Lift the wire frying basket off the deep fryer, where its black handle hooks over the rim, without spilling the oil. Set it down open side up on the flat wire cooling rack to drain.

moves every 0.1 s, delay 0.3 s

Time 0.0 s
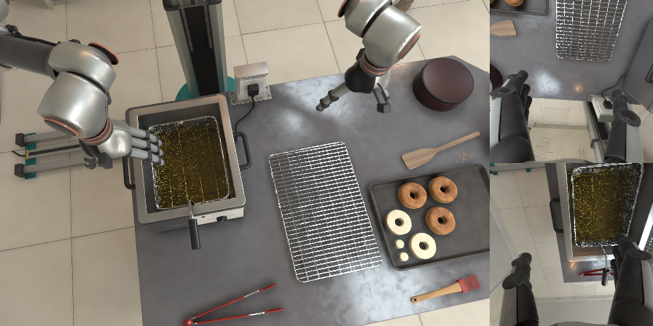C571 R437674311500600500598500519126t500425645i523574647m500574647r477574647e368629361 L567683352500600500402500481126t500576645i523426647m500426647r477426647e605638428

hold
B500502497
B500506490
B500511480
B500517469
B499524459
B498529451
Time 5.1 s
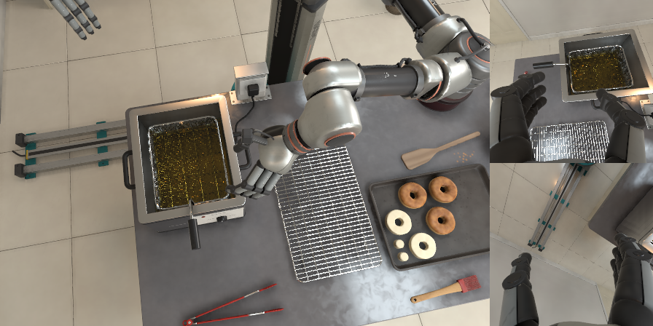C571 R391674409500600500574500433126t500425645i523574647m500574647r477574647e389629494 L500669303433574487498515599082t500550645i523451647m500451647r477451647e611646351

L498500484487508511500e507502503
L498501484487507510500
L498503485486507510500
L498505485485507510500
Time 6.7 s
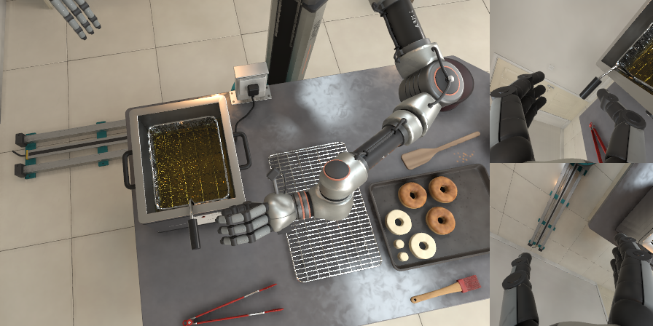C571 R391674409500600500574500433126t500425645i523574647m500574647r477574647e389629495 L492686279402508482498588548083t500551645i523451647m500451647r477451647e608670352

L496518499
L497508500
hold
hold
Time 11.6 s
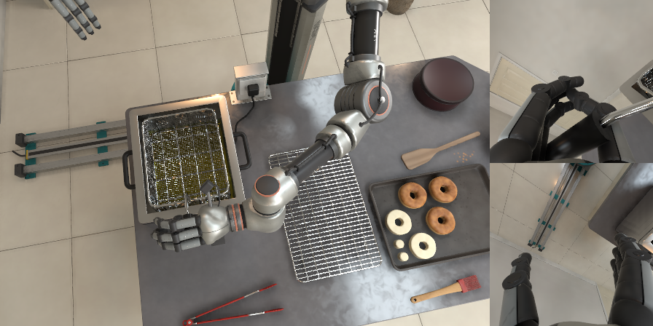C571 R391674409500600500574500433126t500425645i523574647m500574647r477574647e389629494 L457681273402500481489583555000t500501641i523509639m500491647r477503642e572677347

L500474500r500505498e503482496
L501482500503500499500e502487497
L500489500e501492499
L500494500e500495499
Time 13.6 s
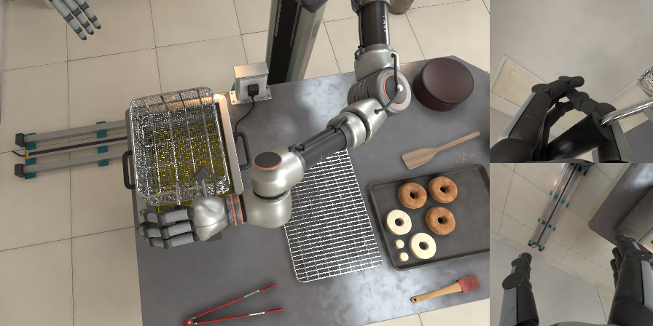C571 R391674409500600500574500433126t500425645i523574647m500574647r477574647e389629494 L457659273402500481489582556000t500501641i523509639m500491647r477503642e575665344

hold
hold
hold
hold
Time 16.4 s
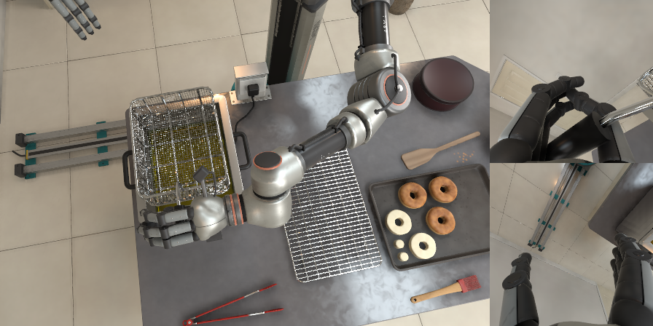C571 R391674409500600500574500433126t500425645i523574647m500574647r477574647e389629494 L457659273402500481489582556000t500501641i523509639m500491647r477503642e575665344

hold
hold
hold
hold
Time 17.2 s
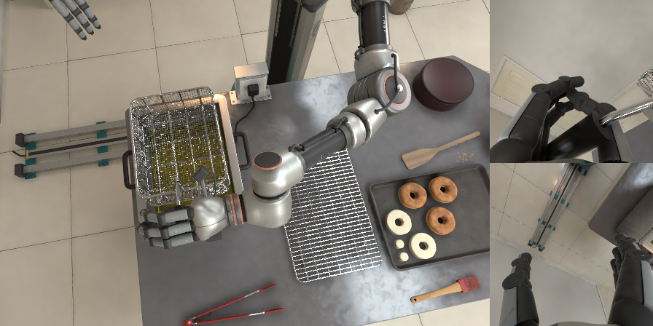C571 R391674409500600500574500433126t500425645i523574647m500574647r477574647e389629494 L457659273402500481489582556000t500501641i523509639m500491647r477503642e575665344

Lt500480487
hold
hold
Lt500481487
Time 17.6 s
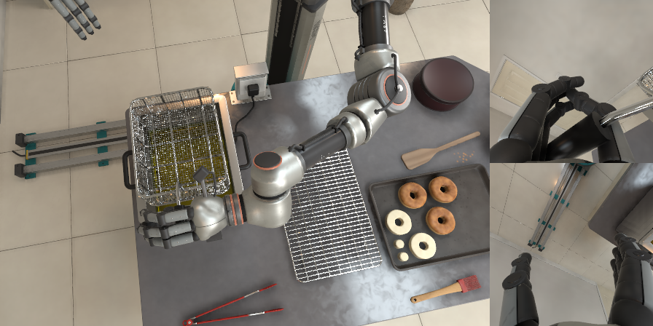C571 R391674409500600500574500433126t500425645i523574647m500574647r477574647e389629494 L457659273402500481489582556000t500501641i523509639m500491647r477503642e575665344

hold
L505499499
L512499498
L522499497502499500500e520498501
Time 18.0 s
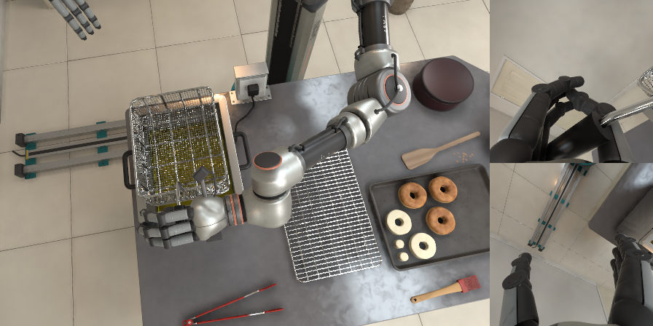C571 R391674409500600500574500433126t500425645i523574647m500574647r477574647e389629494 L457659273402500481489582556000t500500641i523509639m500490648r477503642e575665344

L532499496502498500500e528496501
L541499494503498500500e534498504
L549499493503498500500e538498506
L553499493503498499500e539497507
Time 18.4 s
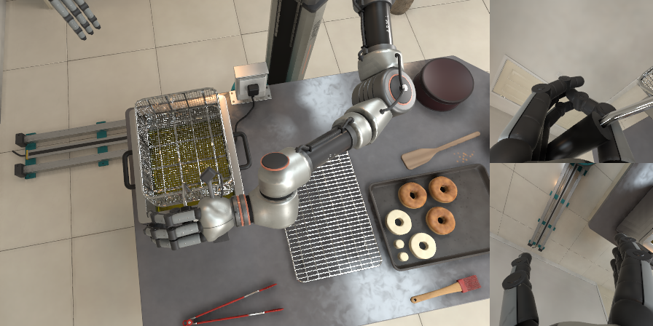C571 R390675409500600500574500433126t500425645i523574647m500574647r477574647e389629494 L462659272402500480489582556000t500500641i523509639m500490648r477503642e580665344

L553499493502498499500e538497509
L553500492502498500500e535496510
L553499492503498500500e533495511
L554499492503498500500e532494512
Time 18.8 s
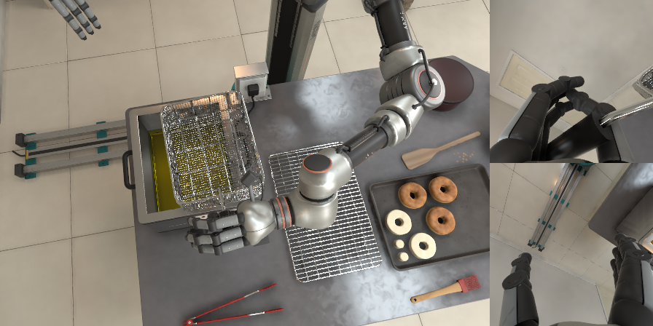C571 R391674409500600500574500433126t500425645i523574647m500574647r477574647e389629495 L482659269403500476486582556000t500500641i523509639m500490648r477503642e596664347

L554500492503498500500e530495513
L554499492503498500500e527497513
L553499493503498500500e525500514
L553499493502497500500e523500513
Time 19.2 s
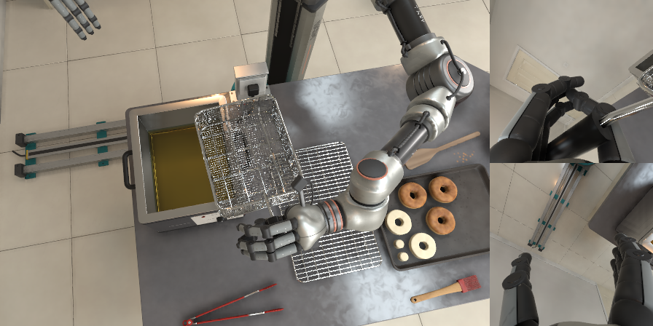C571 R391674409500600500574500433126t500425645i523574647m500574647r477574647e389629495 L506659266404500472484582555000t500500641i523509639m500490648r477503642e611663352

L553500492502497499500e520500512
L552503493503498500500e516503511
L551509493503498500500e513506510
L547519493503498500500e509513510
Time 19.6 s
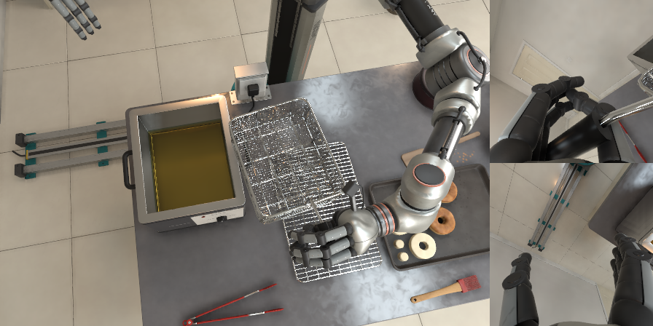C571 R391674409500600500574500433126t500425645i523574647m500574647r477574647e389629495 L529659263405500468482582554000t500500641i523509639m500490648r477503642e622663358

L541530494502498500500e503523508
L533541495503498500500e496532507
L526548496e492531506
L518552497503499500500e489527503
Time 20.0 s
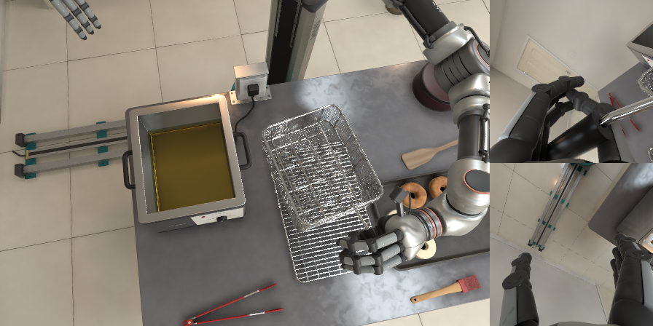C571 R391674409500600500574500433126t500425645i523574647m500574647r477574647e389629495 L551663260406500465480582554000t500500641i523509639m500490648r477503642e628666363

L512553498e487523501
L507550499e485519499
L503546500e483516497
L501538500e484512496
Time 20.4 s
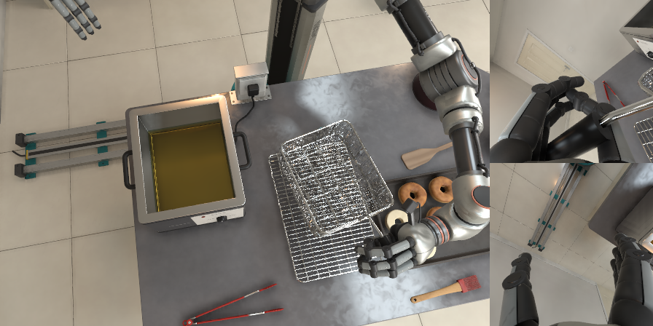C571 R391674409500600500574500433126t500425645i523574647m500574647r477574647e389629495 L564682258407501463479582553000t500500641i523509639m500490648r477503642e625679365

L500532500503499500500e487509496
L500524500e490505496
L500518500e491502495
L500512501e493501496
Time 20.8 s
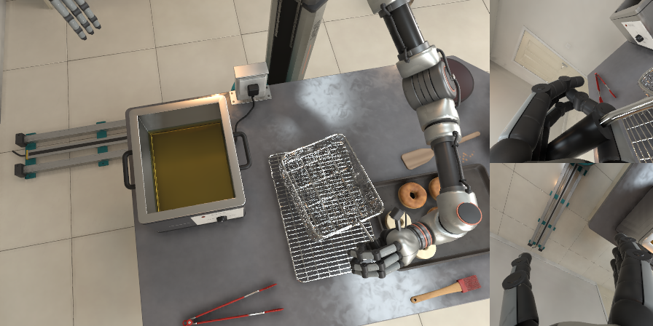C571 R391674409500600500574500433126t500425645i523574647m500574647r477574647e389629494 L566702258407500463479582553000t500500641i523509639m500490648r477503642e617687364

L499508501e495501497
L500506500501500499500e497500496
L500504500497500498500e499501498
L500503500497500498500e499501499
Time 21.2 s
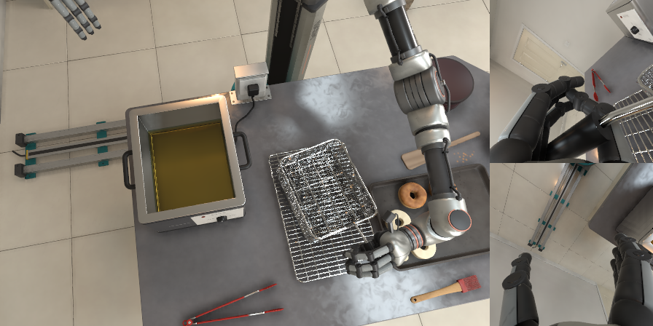C571 R391674409500600500574500433126t500425645i523574647m500574647r477574647e389628494 L566711258407500462478582553000t500500641i523509639m500490648r477503642e613689363

L500503500e499500499
Li500501500m500522490e500501500
hold
L500502500498500501500t500485490m500520491
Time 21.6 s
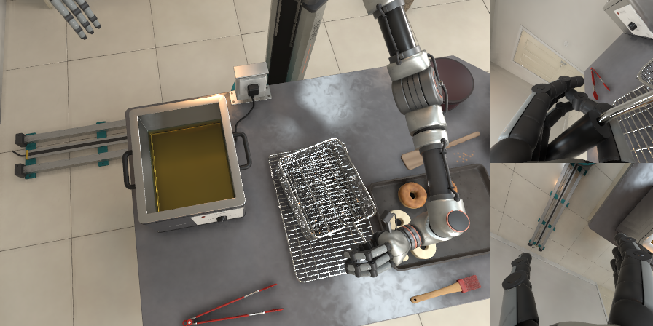C571 R391674410500600500574500433126t500425645i523574647m500574647r477574647e389629494 L566712258407501463481584550000t500499640i523509639m500489648r477504642e611689362

L499503500495500500500t500493496m500510497r500501500
L497505500491500499500t500501500i500499500m500501500r500499500
L497505500491500498500t500502500i500498500m500500499
L498503500493500499500t500503500i500497500m500499499r500498500
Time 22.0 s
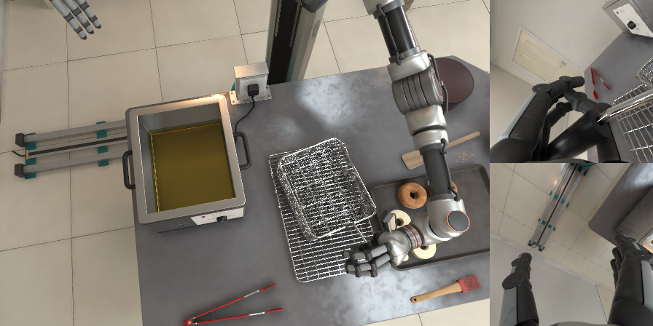C571 R391674410500600500574500433126t500425645i523574647m500574647r477574647e389629494 L566712258407501463481585549000t500497639i523510639m500489648r477505642e611689362

L499502500495500499500t500502500i500496501m500499499r500498500
L499502500496500499500t500504500i500495501m500497499r500496500
L501501501t500513503i500483504m500494499r500485502
L502501501t500521504i500481505m500490499r500474504
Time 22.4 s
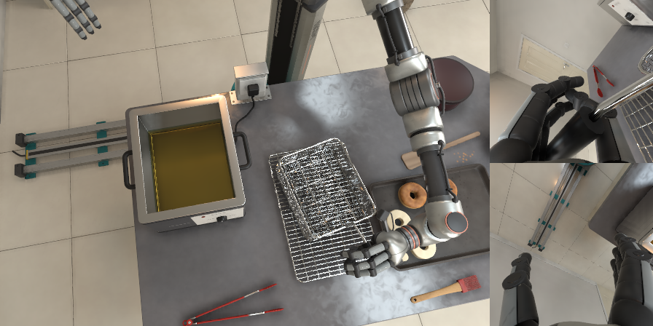C571 R391674410500600500574500433126t500425645i523574647m500574647r477574647e389629494 L565713258407499463484591539000t500500640i523508639m500486649r477503642e609690361

L504500501t500525504i500477505m500486499r500467503
L504499502t500525503i500475504m500484500r500476502
L504500502t500524502i500474502m500483500r500482501
L505500502t500522501i500475501m500482500r500485501
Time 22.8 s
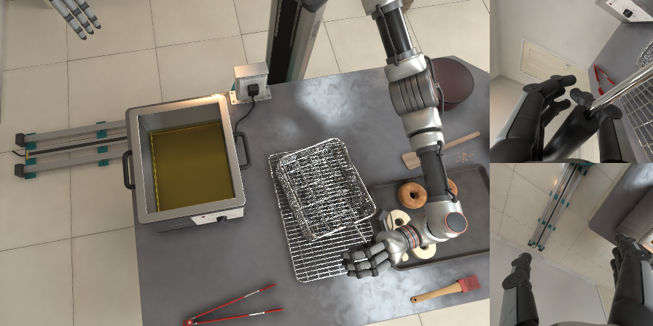C571 R391674409500600500574500433126t500425645i523574647m500574647r477574647e389629494 L566714258407499463485592535012t500510642i523494643m500481647r477489644e609690362

L506500502t500517500i500482500r500488500
L506500503i500489500
L507500503
L507500503
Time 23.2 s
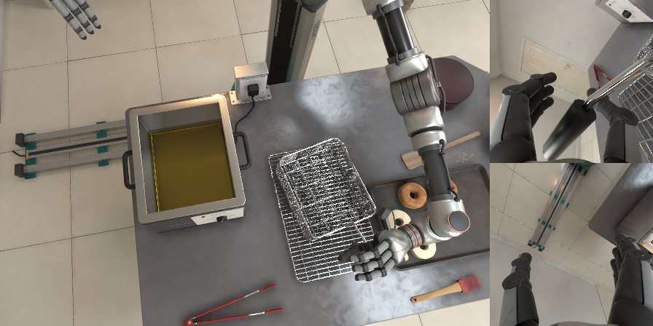C571 R391674409500600500574500433126t500425645i523574647m500574647r477574647e389629494 L568714259407499463485592535059t500538645i523465647m500461647r477461647e611690362

L508500503
L509500503
L511500504
L513500505e510496504
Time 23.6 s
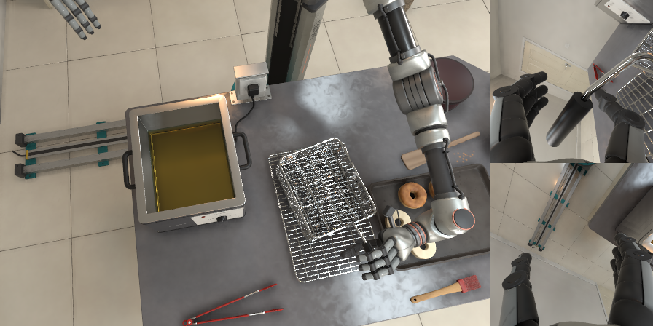C571 R391674409500600500574500433126t500425645i523574647m500574647r477574647e389629494 L570714261407499463485592535076t500547645i523454647m500454647r477454646e613690364

L516500506
L520500508
L525499510
L528500511
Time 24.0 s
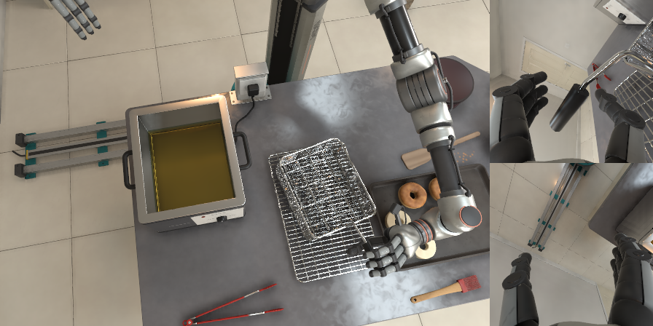C571 R391674409500600500574500433126t500425645i523574647m500574647r477574647e389629494 L575714262407499463485592535076t500548645i523454647m500454647r477454646e616690365

L529498511
L529494511
L527487511
L525479510e519496514
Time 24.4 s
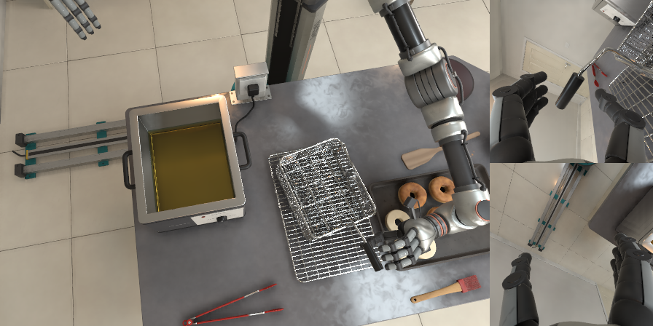C571 R391674409500600500574500433126t500425645i523574647m500574647r477574647e389629494 L585714266407499463485592535076t500548645i523454647m500454647r477454646e621688368

L521473509e517500515
L516470507e516496514
L511474505e514493510
L507481503e509494506
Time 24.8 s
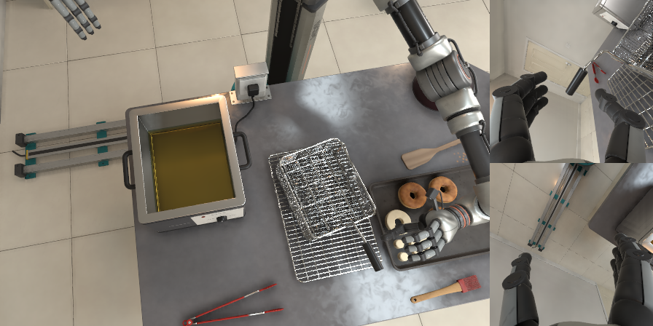C571 R391674409500600500574500433126t500425645i523574647m500574647r477574647e389629495 L597708271407499463485592535076t500548645i523454647m500454647r477454646e629686372

L503489501e505496503
hold
hold
hold
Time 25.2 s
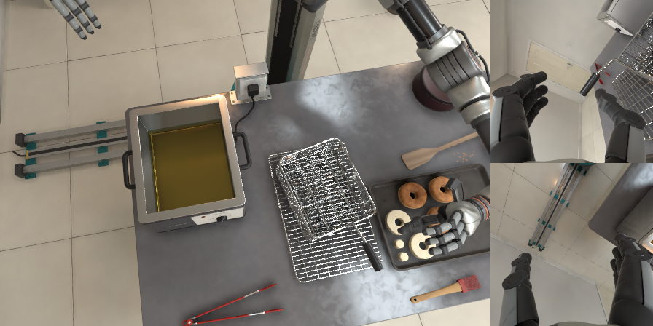C571 R391674410500600500574500433126t500425645i523574647m500574647r477574647e389629494 L603697274407499463485592536076t500548645i523454647m500454647r477454646e635684377

L500500500
hold
hold
hold
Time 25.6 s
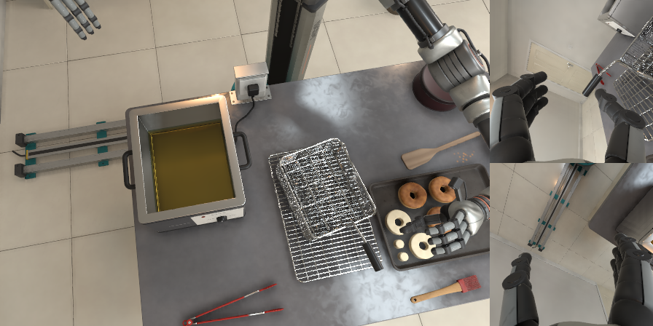C571 R391674409500600500574500433126t500425645i523574647m500574647r477574647e389629494 L603696274407499463485592535076t500548645i523454647m500454647r477454646e635683377

hold
hold
hold
hold
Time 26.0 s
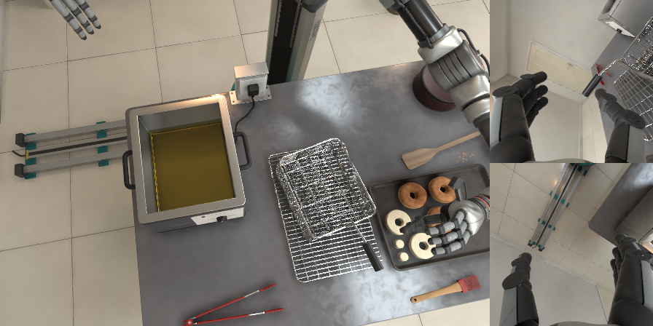C571 R391674409500600500574500433126t500425645i523574647m500574647r477574647e389629494 L603696274407499463485592535076t500548645i523454647m500454647r477454646e635683377

hold
hold
hold
hold
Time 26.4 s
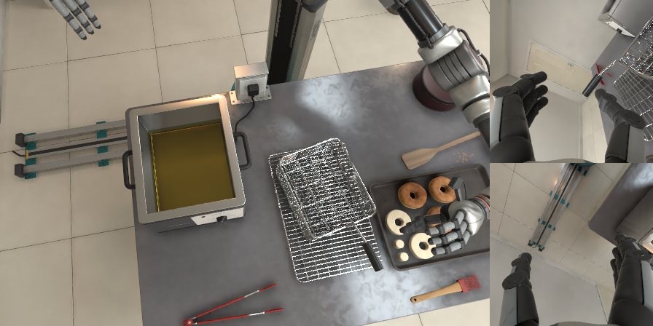C571 R391674409500600500574500433126t500425645i523574647m500574647r477574647e389629494 L603696274407499463485592535076t500548645i523454647m500454647r477454646e635683377

hold
hold
hold
hold
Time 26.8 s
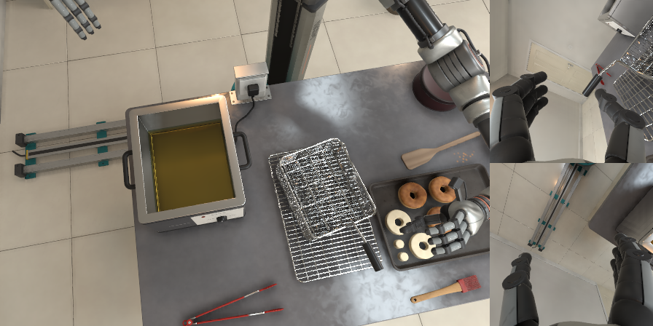C571 R391674409500600500574500433126t500425645i523574647m500574647r477574647e389629494 L603696274407499463485592535076t500548645i523454647m500454647r477454646e635683377

done
